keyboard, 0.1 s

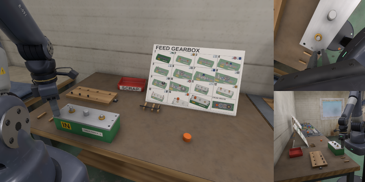R -287 313 408, 0 100 0, 53 1 -85, 17. Base. Camera 394, 1 48 88, 100 -2 0

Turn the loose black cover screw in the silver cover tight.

> a1 q12
